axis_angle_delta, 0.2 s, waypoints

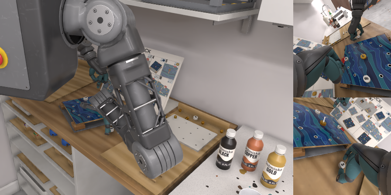R 357 -149 904, 0 0 -100, 99 -13 0, 20, tips 16 23 106, 17 71 107, 6 43 74, -10 40 66. L 567 -10 1001, 1 -1 -100, 33 95 -1, 0, tips 21 -44 80, 18 -45 124, 7 -44 74, -10 -40 66. Base. Camera -503 -438 1522, 88 15 -45, 20 -98 6

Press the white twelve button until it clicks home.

right position: -0.1 -0.1 -0.1; gripper: 1.3; thumb: 0.1 0.5 0.0; index: 0.1 -0.5 0.0; middle: 0.0 0.0 0.0; ring: 0.0 0.0 0.0
left thumb: 0.0 0.0 0.0; index: 0.0 -0.2 0.1; middle: 0.0 0.0 0.0; ring: 0.0 0.0 0.1
base: 0.0 0.0 0.0
